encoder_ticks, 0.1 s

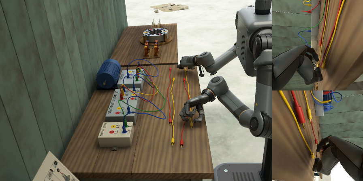R joints -26 52 -29 127 -41 -82 50, 375 -403 26, 4 -76 -65, 97 -13 21, 10, tips 17 28 107, 26 65 109, 6 44 75, -13 40 67. L joints 5 42 -69 125 -46 -110 49, 368 207 28, 15 75 -64, -98 3 -20, 10, tips 17 -28 107, 26 -65 109, 6 -44 74, -13 -40 66. Torso joints 649. Base. Camera 405 1353 814, 15 -87 -47, -99 -12 -10
1753,2641,1723,3495,1583,1114,2613,10,17,28,107,26,65,109,6,44,75,-13,40,67,2103,2521,1261,3465,1527,795,2611,10,17,-28,107,26,-65,109,6,-44,74,-13,-40,66,649,0,0,2048

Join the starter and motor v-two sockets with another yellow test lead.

1757,2634,1708,3464,1567,1129,2634,10,17,28,107,25,65,109,6,44,74,-13,40,66,2067,2501,1283,3432,1499,835,2612,10,17,-28,107,25,-64,109,6,-44,75,-13,-40,67,648,0,0,2048
